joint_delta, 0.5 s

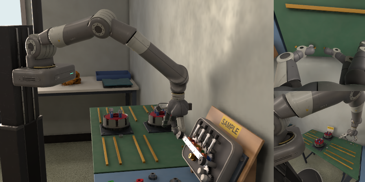R joints 14 69 27 69 -49 59 -114, 738 21 71, 0 0 -100, -47 88 0, 27, tips 0 -26 158, 30 125 157, 0 24 160, -30 125 157. Torso joints 930. Base. Camera 1012 -1365 594, -31 93 -22, 95 32 -1

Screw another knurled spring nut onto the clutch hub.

R541611625372328593057500t500500500i500500501m500500500r500500500
